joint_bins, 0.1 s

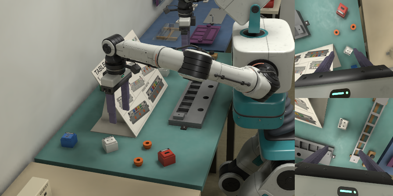R joints 144 71 -125 120 -68 97 -134, 350 -329 122, 0 0 -100, 0 -100 0, 128. L joints 129 37 -125 77 -59 88 13, 532 281 148, 2 0 -100, 30 96 1, 82. Torso joints 275. Base. Camera 171 1582 965, 17 -85 -49, -99 -16 -7

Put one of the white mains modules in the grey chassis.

128 128 128 128 128 128 128 255 122 125 127 120 127 127 158 153 128 128 128 128
